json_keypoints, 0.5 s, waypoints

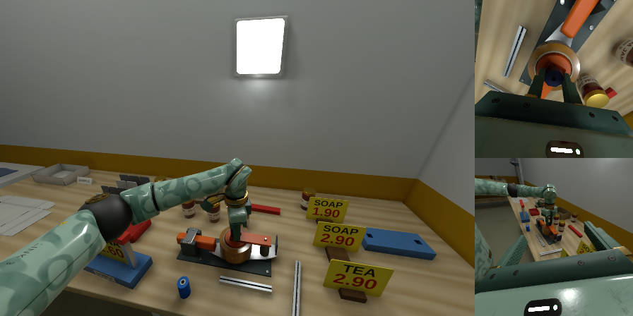R 359 -298 1152, 49 86 -14, 85 -44 28, 110. L 549 88 922, 0 0 -100, 95 32 0, 32. Base. Camera 177 15 1357, 89 16 -42, 18 -98 0
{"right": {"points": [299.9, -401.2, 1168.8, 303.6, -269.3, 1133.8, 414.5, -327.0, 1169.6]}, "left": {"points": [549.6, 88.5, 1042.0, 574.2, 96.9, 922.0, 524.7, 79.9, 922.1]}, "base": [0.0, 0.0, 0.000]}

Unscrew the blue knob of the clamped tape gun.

{"right": {"points": [298.9, -400.5, 1169.4, 303.0, -268.7, 1134.3, 413.6, -326.6, 1170.4]}, "left": {"points": [549.1, 90.8, 1042.1, 583.4, 101.2, 922.3, 516.8, 78.7, 921.9]}, "base": [0.3, -0.3, 0.000]}
